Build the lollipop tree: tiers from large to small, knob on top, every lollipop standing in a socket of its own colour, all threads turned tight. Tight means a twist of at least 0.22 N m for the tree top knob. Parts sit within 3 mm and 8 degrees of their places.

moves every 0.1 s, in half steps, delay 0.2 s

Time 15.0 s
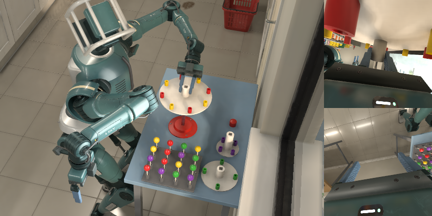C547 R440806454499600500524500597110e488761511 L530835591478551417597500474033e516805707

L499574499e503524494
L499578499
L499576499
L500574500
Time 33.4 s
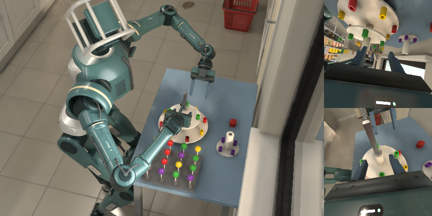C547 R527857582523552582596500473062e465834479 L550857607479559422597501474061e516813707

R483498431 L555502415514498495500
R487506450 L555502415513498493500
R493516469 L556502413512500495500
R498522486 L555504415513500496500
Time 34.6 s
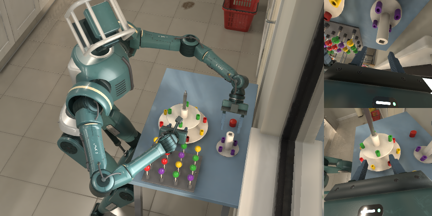C547 R522859565523551583596501473062e451831473 L580862560483577438596500473061e536811646

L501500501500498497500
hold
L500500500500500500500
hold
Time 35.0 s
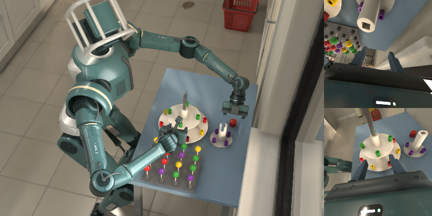C547 R522859565523551583596501473062e451831473 L580862560484577438597499474061e536811646

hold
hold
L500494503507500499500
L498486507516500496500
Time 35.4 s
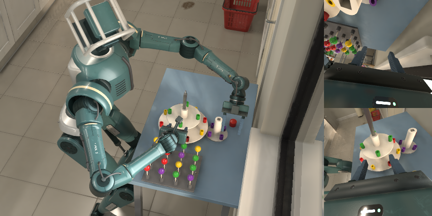C547 R522859565523551583596501473062e451831473 L580862560484577438597500474061e536811646

L495480515523500492500
L490482528529500493500
L489490535531500493500e498452504
L487498536533500492500
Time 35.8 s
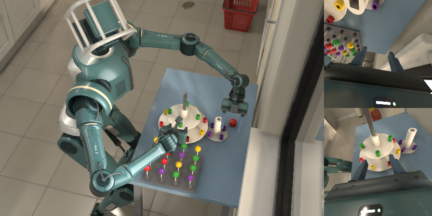C547 R522859565523551583596501473062e451831473 L579858564487587452597500474061e536804646

L487502536534500490500
L486504538534500490500
L486506538533500492500
L487508536531500493500
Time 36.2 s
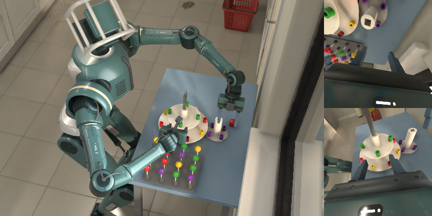C547 R522859565523551583596501473062e451831473 L576859572494597475597499474061e535795645

L492512527526500493500
L495518515520500495500
L498518510516500496500
L500514503511500498500
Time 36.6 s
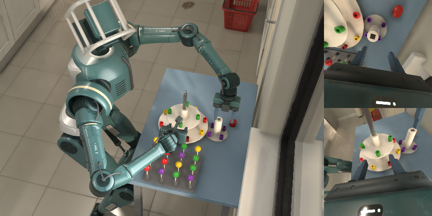C547 R522859565523551583596501473062e451831473 L574861578499600495597500474061e535792643

hold
L500502500
hold
hold
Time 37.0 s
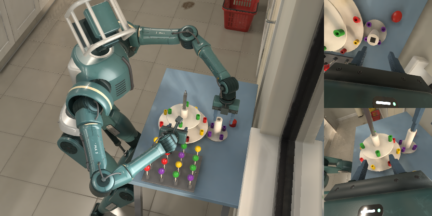C547 R522859565523551583596501473062e451831473 L574863579500600500597500474061e534793640

L499494499493500501500
L497486497484500504500
L497478500477500508500
L496476501470500509500
L493484507467500508500
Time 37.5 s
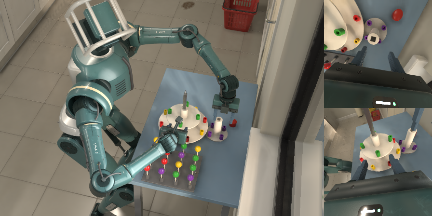C547 R522859565523551583596501473062e451831473 L574861578498600493597500474061e535792646

L491492511467500508500
L490498512467500508500
L489502515466500510500
L491506514467500508500
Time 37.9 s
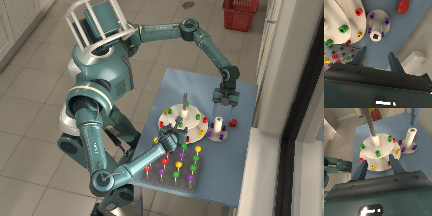C547 R522859565523551583596501473062e451831473 L572858580492595469597500474061e536796661

L493510510470500509500
L494512505474500507500
L497514503479500506500
L497512500484500504500
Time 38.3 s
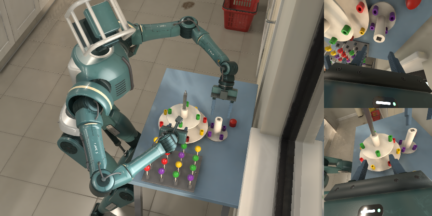C547 R522859565523551583596501473062e451831473 L570860582486584447597500474061e534804673

L499510499490500504500
hold
hold
hold
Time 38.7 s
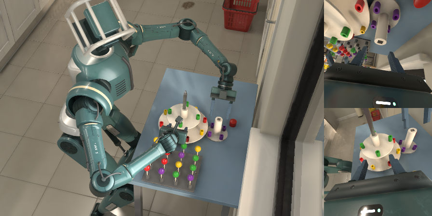C547 R522859565523551583596501473062e451831473 L569862582484577438597500474061e534808675

L500520500
L500538500e502514493
L500552500e499516496
L500550500499500499486
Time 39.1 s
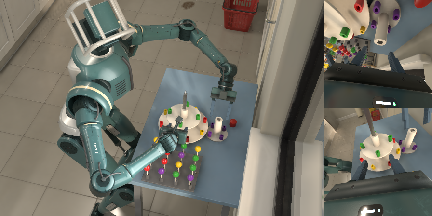C547 R522859565523551583596501473062e451831473 L569865582483577439597500474061e534810675

L500542500
L500528500500500500500
L500514500
hold
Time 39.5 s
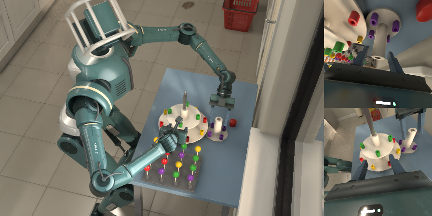C547 R522859565523551583596501473062e451831473 L569875582484577438597500474048e534814674

hold
L500500500500500500460
L500500500500500500460
L500500500500500500460
